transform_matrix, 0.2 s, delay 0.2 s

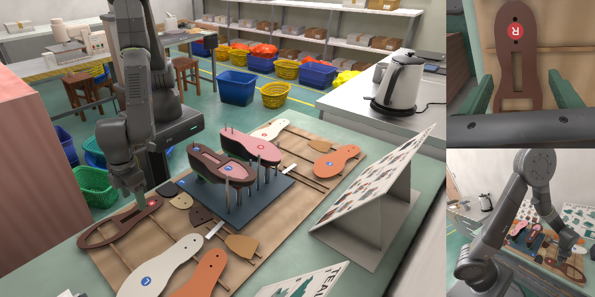R 386 -351 79, 0 1 -100, 100 6 0, 71. Base. Camera 997 -575 650, -59 58 -56, 71 70 -3
matrix: -0.061 0.998 0.002 0.386 0.998 0.061 0.008 -0.351 0.008 0.002 -1.000 0.079; gripper: 0.071
base: 0.000 0.000 0.000

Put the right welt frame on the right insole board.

matrix: 0.005 1.000 0.002 0.382 1.000 -0.005 -0.002 -0.362 -0.002 0.002 -1.000 0.071
